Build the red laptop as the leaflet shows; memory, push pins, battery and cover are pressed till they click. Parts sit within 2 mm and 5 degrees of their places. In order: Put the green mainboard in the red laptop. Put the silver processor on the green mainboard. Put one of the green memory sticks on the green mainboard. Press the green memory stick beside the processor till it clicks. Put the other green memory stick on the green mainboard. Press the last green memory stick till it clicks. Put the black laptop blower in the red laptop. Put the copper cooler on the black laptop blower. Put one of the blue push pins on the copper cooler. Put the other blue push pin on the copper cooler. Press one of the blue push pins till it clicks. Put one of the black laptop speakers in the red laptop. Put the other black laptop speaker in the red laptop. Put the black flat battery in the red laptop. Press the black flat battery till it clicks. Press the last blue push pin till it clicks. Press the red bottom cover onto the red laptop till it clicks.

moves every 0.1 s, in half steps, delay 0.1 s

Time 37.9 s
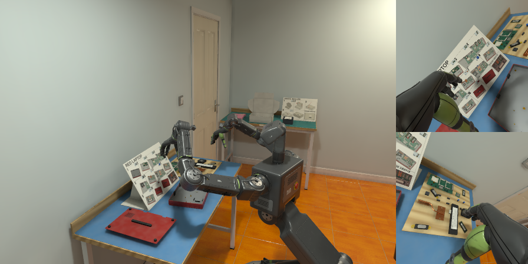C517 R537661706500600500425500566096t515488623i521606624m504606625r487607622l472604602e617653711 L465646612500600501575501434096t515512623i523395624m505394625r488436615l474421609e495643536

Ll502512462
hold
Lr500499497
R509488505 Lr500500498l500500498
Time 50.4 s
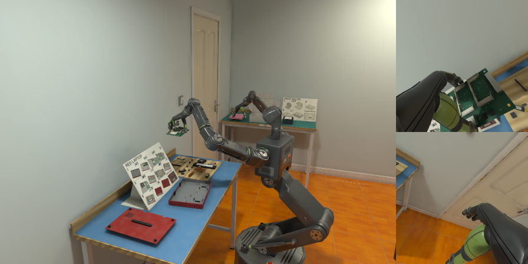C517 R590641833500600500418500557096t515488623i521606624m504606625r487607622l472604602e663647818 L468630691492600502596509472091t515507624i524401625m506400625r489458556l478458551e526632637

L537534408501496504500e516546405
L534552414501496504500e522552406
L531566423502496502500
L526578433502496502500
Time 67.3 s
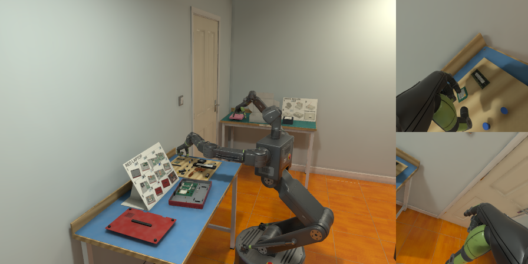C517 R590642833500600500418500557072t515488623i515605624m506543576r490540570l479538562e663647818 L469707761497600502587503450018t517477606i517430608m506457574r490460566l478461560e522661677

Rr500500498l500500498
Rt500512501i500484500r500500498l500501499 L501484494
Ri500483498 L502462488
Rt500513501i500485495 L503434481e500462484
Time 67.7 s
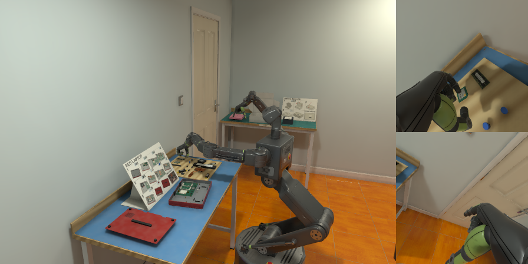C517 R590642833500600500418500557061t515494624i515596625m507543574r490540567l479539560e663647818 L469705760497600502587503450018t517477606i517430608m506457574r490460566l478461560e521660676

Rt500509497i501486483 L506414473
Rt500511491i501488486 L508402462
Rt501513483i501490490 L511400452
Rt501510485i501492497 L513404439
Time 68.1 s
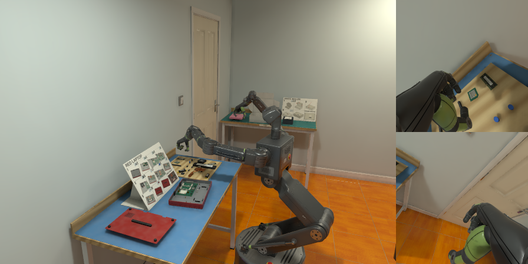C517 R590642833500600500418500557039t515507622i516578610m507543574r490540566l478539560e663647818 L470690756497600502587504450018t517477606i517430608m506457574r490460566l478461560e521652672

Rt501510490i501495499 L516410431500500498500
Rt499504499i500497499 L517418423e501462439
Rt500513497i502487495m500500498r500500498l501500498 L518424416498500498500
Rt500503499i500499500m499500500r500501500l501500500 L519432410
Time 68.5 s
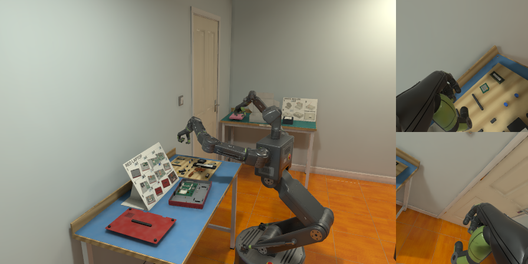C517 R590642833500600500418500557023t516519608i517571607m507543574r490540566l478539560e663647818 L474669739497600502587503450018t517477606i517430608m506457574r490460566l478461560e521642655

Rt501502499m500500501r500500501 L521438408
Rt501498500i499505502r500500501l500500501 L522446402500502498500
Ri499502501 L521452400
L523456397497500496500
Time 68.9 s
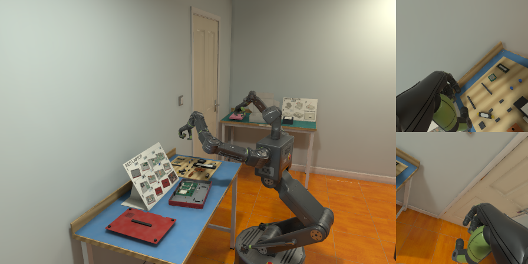C517 R590642833500600500418500557018t517523606i517569607m506543574r490540566l479539560e663647818 L478657719498600501587503450018t517477606i517430608m506457574r490460566l478461560e522640639

L523458397e519494426
L523460399e522496428
L524460401e523500436
L519462414
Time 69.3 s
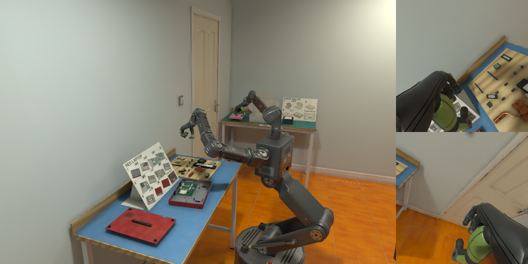C517 R590641833500600500418500557018t517523606i517570608m507543575r490540566l479539560e663647818 L483648698499600501587501450018t517477606i517430608m506457574r490460566l478461560e527640623

L514462433
L510472460498500498500
L506486483
hold
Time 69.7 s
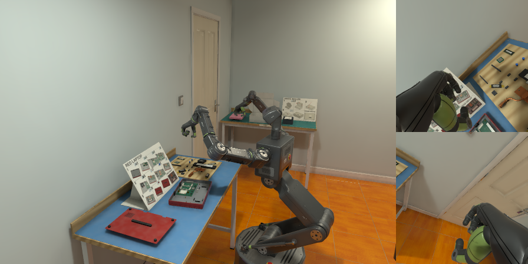C517 R590641833500600500418500557018t517523606i517570608m507543575r490540566l479539560e663647818 L486642686500600500587500450018t517477606i517430608m506457574r490460566l478461560e529640618

hold
hold
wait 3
L504496499
hold
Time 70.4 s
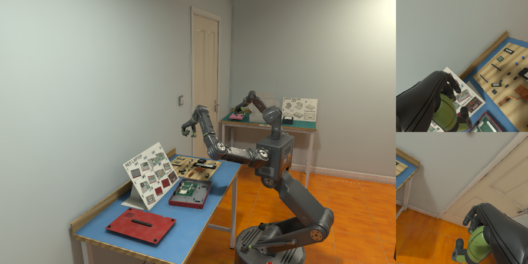C517 R590641833500600500418500557018t517523606i517570608m507543575r490540566l479539560e663647818 L486642686500600500587500450018t517477606i517430608m506457574r490460566l478461560e529640619

hold
hold
R502494498 L502496498
R502488500e500488500 L502488498e500488498
R502476500e502476500 L502476500e500476498
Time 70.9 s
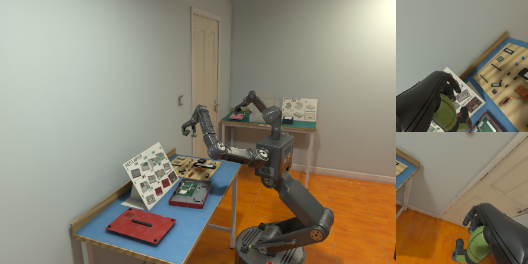C517 R590641833500600500418500557018t517523606i517570608m507543575r490540566l479539560e662646818 L486641686500600500587500450018t517477606i517430608m506457574r490460566l478461560e529639619

R502464498e502466500 L502466500e500466498
R502456498e498458500 L502456498e500460500
R502446498e496452499 L502446498e500452502
R502444500e496450499 L502444500e501452504
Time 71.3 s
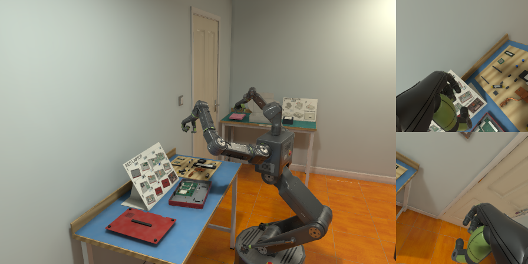C517 R589633833500600500418500557018t517523606i517570608m507543575r490540566l479539560e662640818 L486633686500600500587500450018t517477606i517430608m506457574r490460566l478461560e529633619

R502450500e498454498 L502452500e500456502
R502456498e500460500 L502456498e500460500
R502458498e500460500 L502456498e500460500
R502460498e500460500 L502458498e500460498
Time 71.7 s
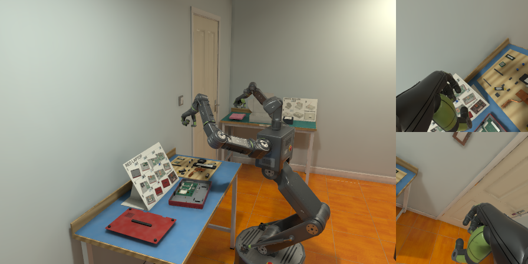C517 R589622833500600500418500557018t517523606i517570608m507543575r490540566l479539560e662628818 L486622686500600500587500450018t517477606i517430608m506457574r490460566l478461560e529620619

R504458497e500460500 L502458500e500458498
R504456499e500458500 L502458498e500458498
R502456500e500456500 L502456498e500458500
R502456500e500458500 L502456498e500458500
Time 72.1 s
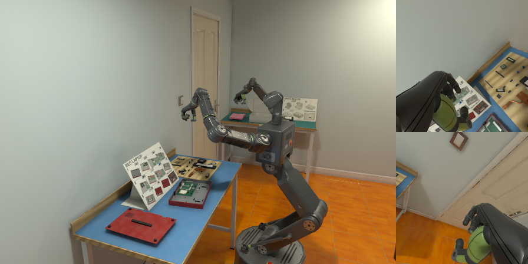C517 R590613833500600500418500557018t517523606i517570608m507543575r490540566l479539560e662619818 L486613686500600500587500450018t517477606i517430608m506457574r490460566l478461560e529611619

R502454498e498456500 L504454499e500456502
R502456498e498458500 L504456499e500458500
R502458498e500458500 L502458500e500460500
R504458499e500460500 L502458498e500460500
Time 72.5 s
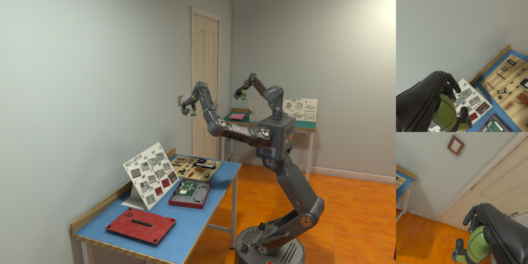C517 R589604833500600500418500557018t517523606i517570608m507543575r490540566l479539560e662610818 L486604686500600500587500450018t517477606i517430608m506457574r490460566l478461560e529602619

R504456499e498460500 L502456498e500460500
R502460498e500460500 L502460498e500462500
R502468498e502466502 L502468498e499466496
R502480498e504476501 L502480498e499476494
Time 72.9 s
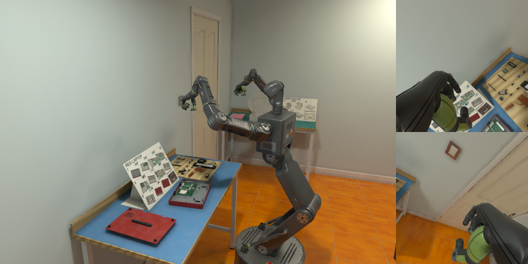C517 R589596833500600500418500557018t517523606i517570608m507543575r490540566l479539560e662603818 L486597686500600500587500450018t517477606i517430608m506457574r490460566l478461560e529596619

hold
hold
R504496499 L504496499
L504494499
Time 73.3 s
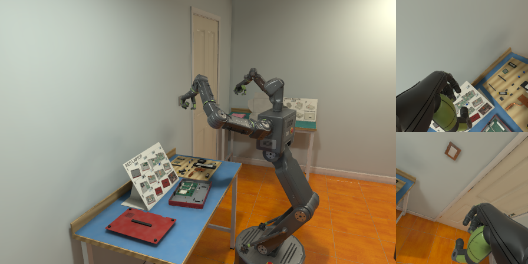C517 R589595833501600500418500557018t517523606i517570608m507543575r490540566l479539560e663600818 L486595686500600500587500450018t517477606i517430608m506457574r490460566l478461560e529593618

hold
hold
B500501505
B501502512
B502504521
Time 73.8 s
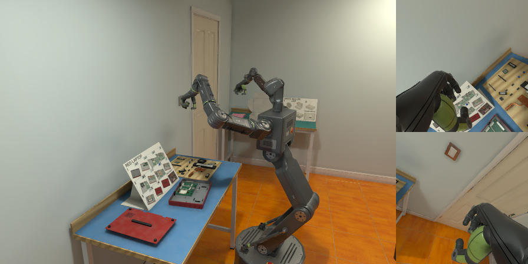C517 R589595833500600500417500556018t517523606i517570608m507543575r490540566l479539560e662600818 L486595685500600500587500451018t517477606i517430608m506457574r490460566l478461560e529593618

B503506528
B503508536
B503509543
B504510551
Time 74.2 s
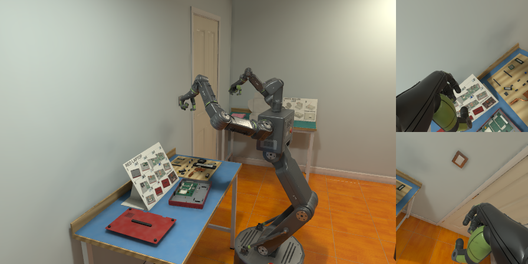C517 R573595826500600500412500548018t517523606i517570608m507543575r490540566l479539560e645600818 L484595669500600499591500459018t517477606i517430608m506457574r490460566l478461560e535593604

B504511557
B504513562
B505514567
B506515572
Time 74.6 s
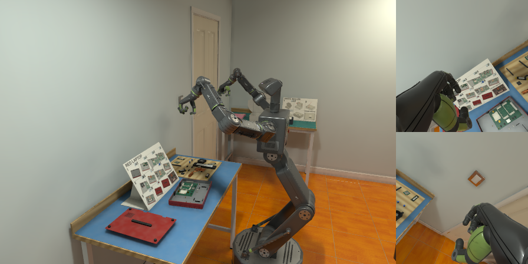C517 R550595813500600500406500535018t517523606i517570608m507543575r490540566l479539560e624600816 L486595644500600499596500473018t517477606i517430608m506457574r490460566l478461560e544593589

B506516577
B505517580
B505517582
B506517583
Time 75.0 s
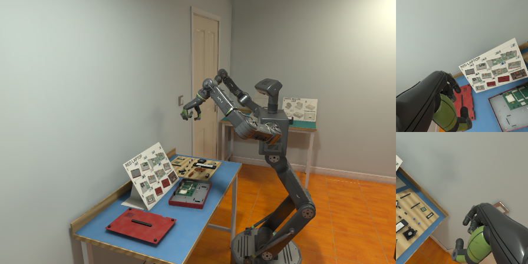C517 R515595781501600500400501510018t517523606i517570608m507543575r490540566l479539560e582600802 L496595602500600500600500499018t517477606i517430608m506457574r490460566l478461560e570593561

B506517584
B506517584
B506517583
B506517582
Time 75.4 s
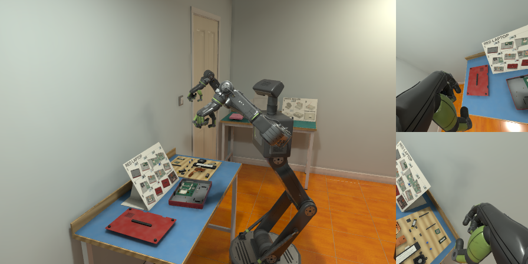C517 R490595743500600500401500484018t517523606i517570608m507543575r490540566l479539560e550600780 L516595565500600500597500524018t517477606i517430608m506457574r490460566l478461560e598593544

B505516579
B505516576
B505515572
B505514567
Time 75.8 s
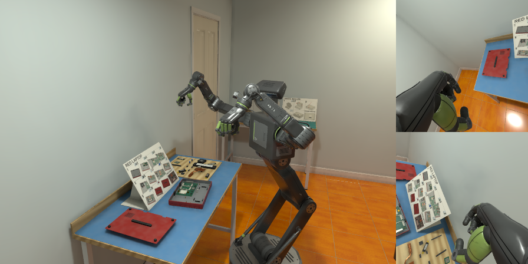C517 R476595703500600500408500462018t517523606i517570608m507543575r490540566l479539560e526600753 L543595536500600500589500546018t517477606i517430608m506457574r490460566l478461560e627593535

B505512562
B504511556
B504510550
B503509543
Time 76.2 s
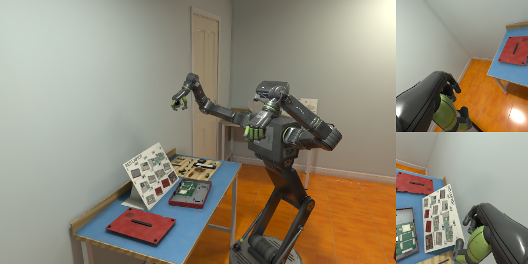C517 R472595671500600501416500446018t517523606i517570608m507543575r490540566l479539560e513600730 L568595518500600500579500561018t517477606i517430608m506457574r490460566l478461560e649593532

B503507535
B502506527
B502504520
B501502512
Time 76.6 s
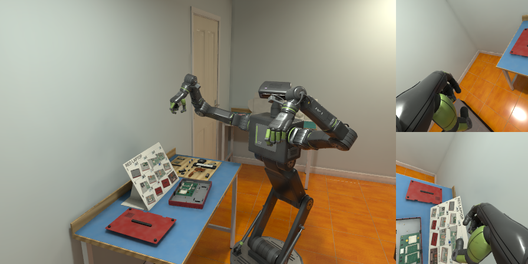C517 R473595653500600501422500438018t517523606i517570608m507543575r490540566l479539560e508600718 L583595510500600500573500568018t517477606i517430608m506457574r490460566l478461560e661593532

hold
hold
hold
hold
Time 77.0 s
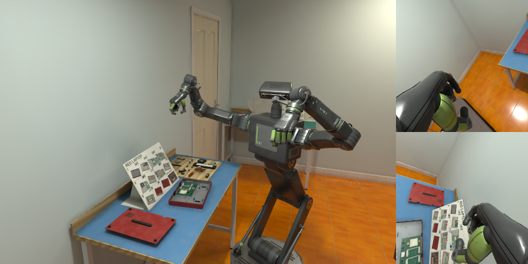C517 R472595651500600500422500437018t517523606i517570608m507543575r490540566l479539560e507600717 L585595510500600500572500569018t517477606i517430608m506457574r490460566l478461560e662593533

hold
R500514516500506500500
R497530537500512500500
R493540562500520500500
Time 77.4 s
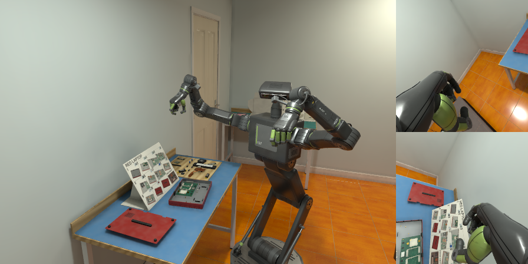C517 R472597653500600500421500439018t517523606i517570608m507543575r490540566l479539560e508603721 L585595510500600500572500569018t517477606i517430608m506457574r490460566l478461560e662593533

R490542580498524500500
R490544593498528500500
R488540597500530502500
R488538597500530502500
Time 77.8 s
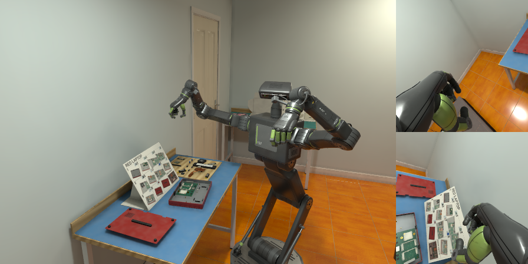C517 R470606670500600499411499455018t517523606i517570608m507543575r490540566l479539560e515609736 L585595510500600500572500569018t517477606i517430608m506457574r490460566l478461560e662593533

R488538595500530500500
R488540595500532500500
R488540595500532500500
R488542597500530502500
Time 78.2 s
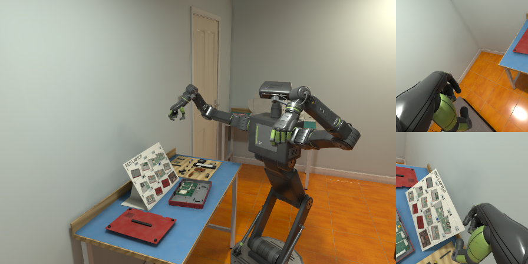C517 R467615690499600499403499477018t517523606i517570608m507543575r490540566l479539560e525614749 L585595510500600500572500569018t517477606i517430608m506457574r490460566l478461560e662593533

R490546595502528502500
R490548593502528500500
R489552589500528500500
R491556586500528502500e554510536
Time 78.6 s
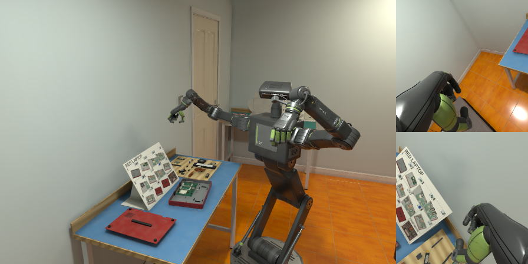C517 R464626710499600500400499498018t517523606i517570608m507543575r490540566l479539560e537617758 L585595510500600500572500569018t517477606i517430608m506457574r490460566l478461560e662593533

R490560584500528502500e549512531
R492562580500526502500e546510525 Le498502498
R492566578500524502500e545506519
R491572574500522502500
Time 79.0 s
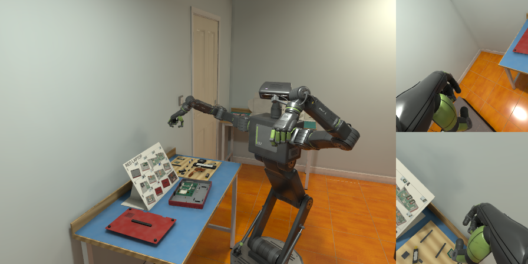C517 R461639728498600500402498518018t517523606i517570608m507543575r490540566l479539560e547619764 L585595510500600500572500569018t517477606i517430608m506457574r490460566l478461560e661593532

R492578570502522500500
R493580564502520502500
R494582557500520502500e519504507 Le500498500
R496586553500518502500e512506502
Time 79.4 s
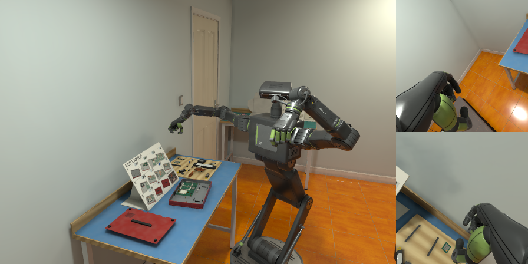C517 R459657743498600501406497533018t517523606i517570608m507543575r490540566l479539560e553619767 L585595510500600500572500569018t517477606i517430608m506457574r490460566l478461560e661593532

R495588549500516502500e506502499
R496594543500514500500e498498498
R495594537500512502500e490502498 Le498502498
R497596533500512502500e483504492
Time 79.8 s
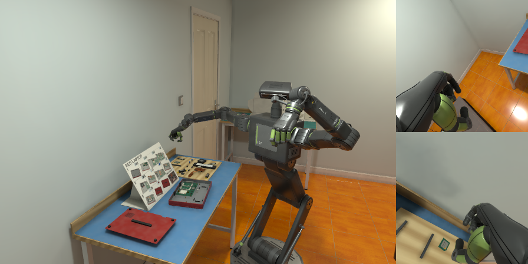C517 R457677753498600501410497544018t517523606i517570608m507543575r490540566l479539560e553619767 L585595510500600500572500569018t517477606i517430608m506457574r490460566l478461560e661593532

R496594529500510502500e476504491 Le504494501
R499594522502508500500e470506486
R498582516500506502500e467504485
R500566512500504500500e474504486
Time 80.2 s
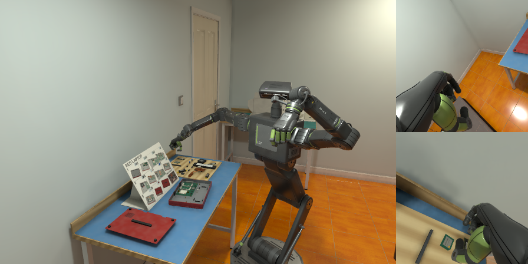C517 R456698759497600502413497550018t517523606i517570608m507543575r490540566l479539560e547620764 L585595510500600500572500569018t517477606i517430608m506457574r490460566l478461560e662593532

R501546510500504500500
R501522504
R502506502
hold
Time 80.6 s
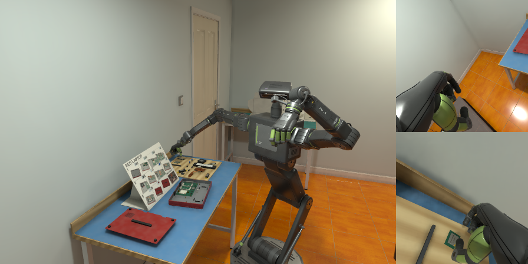C517 R456707761497600501415497552018t517523606i517570608m507543575r490540566l479539560e544621762 L585595510500600500572500569018t517477606i517430608m506457574r490460566l478461560e662593532

hold
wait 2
R502496498
hold
R502496498
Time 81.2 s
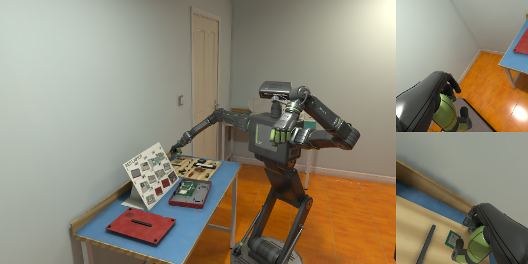C517 R456707760497600502415497552018t517523606i517570608m507543575r490540566l479539560e544621762 L585595510500600500572500569018t517477606i517430608m506457574r490460566l478461560e662593532

hold
hold
R507514503
R511530508
R512536510
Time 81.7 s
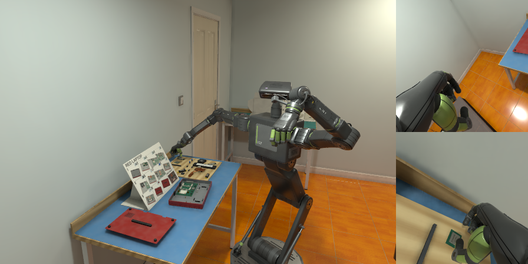C517 R457710761497600502415497552018t517523606i517570608m507543575r490540566l479539560e543621762 L585595510500600500572500569018t517477606i517430608m506457574r490460566l478461560e662593532

R512534510500502500500
R507530505
R505524503
R502520500
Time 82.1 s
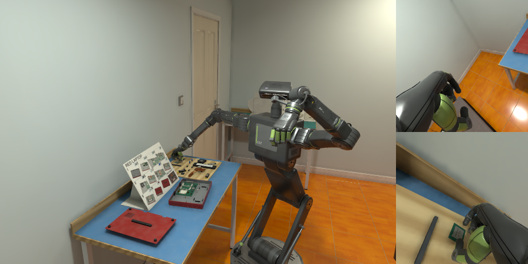C517 R458717763497600501415497553018t517523606i517570608m507543575r490540566l479539560e540621760 L585595510500600500572500569018t517477606i517430608m506457574r490460566l478461560e662593532

R504516499e480496491
R502508500
hold
hold
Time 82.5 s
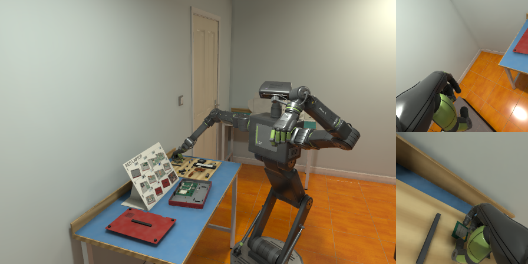C517 R458720762497600502415497553018t517523606i517569607m507543575r490540566l479539560e536621758 L585595510500600500572500569018t517477606i517430608m506457574r490460566l478461560e662593532

R502500500t500500501
hold
Rt500505501i500496501
hold
Ri501495500
R502500500i501495500
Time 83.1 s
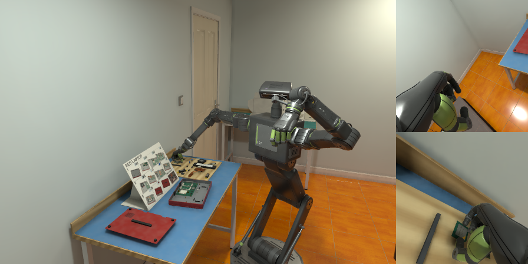C517 R458720762497600502415497553014t517527606i517567608m507543575r490540566l479539560e536621758 L585595510500600500572500569018t517477606i517430608m506457574r490460566l478461560e661593532

Rt500502500i500499500
hold
Rt500499499i500498499m500500499
Rt501501499i501495498m500500497r500500497l500500498
Rt501502499i501494498l501500497
Rm500500497r500500497
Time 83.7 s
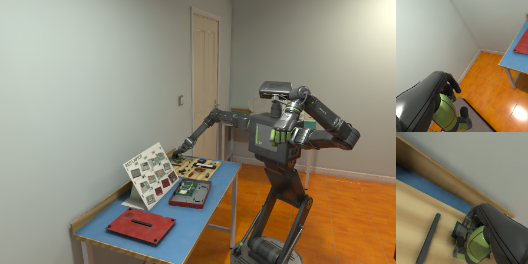C517 R458720763497600502415497553011t517528606i518565608m507543573r490540565l479539559e537621758 L585595510500600500572500569018t517477606i517430608m506457574r490460566l478461560e661593532

Rt500503499m500500497r500500497l501501497
Ri501494498m500500497r500500497
Rm500500497r500500497l500500498
Rm500500497r500500497l500500498
